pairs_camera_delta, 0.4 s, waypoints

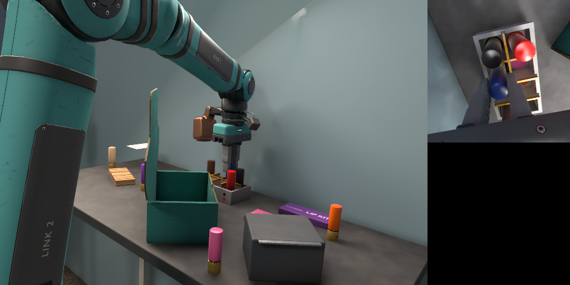R 46 67 952, -6 98 19, -68 10 -73, 21. Base. Camera 329, 6 -98 -19

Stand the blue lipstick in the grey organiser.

position x=-1 y=+8 z=+2 grip=-5
